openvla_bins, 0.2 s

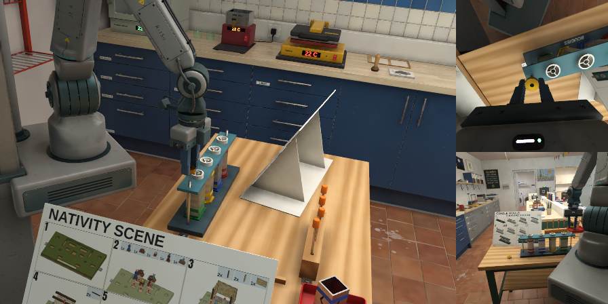R -95 38 1079, -7 89 45, 47 -36 80, 27. Base. Camera 714, 8 -89 -45

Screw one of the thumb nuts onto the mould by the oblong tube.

127 139 134 128 128 128 39 128 128 128
